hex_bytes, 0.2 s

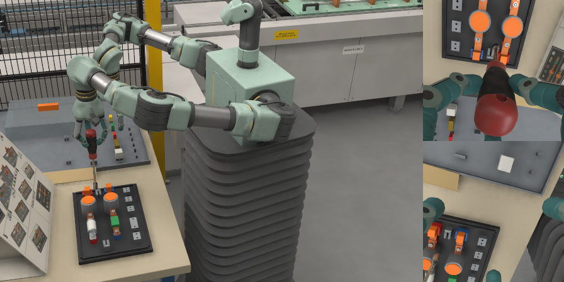R -314 947 1546, 0 100 0, 100 0 1, 103, tips 0 -60 146, 52 30 147, -51 30 147. L -346 900 1341, 0 100 0, -57 -1 -82, 25, tips 0 25 146, 18 -9 147, -14 -9 145. Base. Camera 2027, 1 56 83, 100 -3 0

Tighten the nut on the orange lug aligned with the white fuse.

8008008008008008004538008008008008008008008008007BA83B81380380A2BFEDC8008008007F280B7F97F38027FF800800800
